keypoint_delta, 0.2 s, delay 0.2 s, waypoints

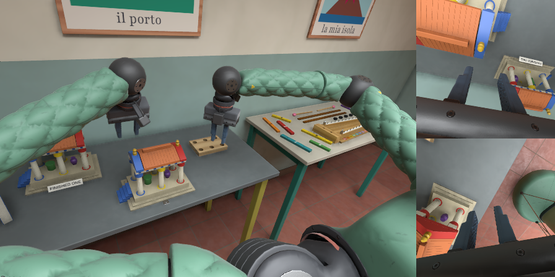R 77 426 686, 0 100 0, 93 0 -36, 27. L -213 382 613, -17 94 30, -87 0 -49, 40. Camera 651, 5 53 85, 100 -9 0

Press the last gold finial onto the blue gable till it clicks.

R499500500501501499501500499 L453464466499500499498500499
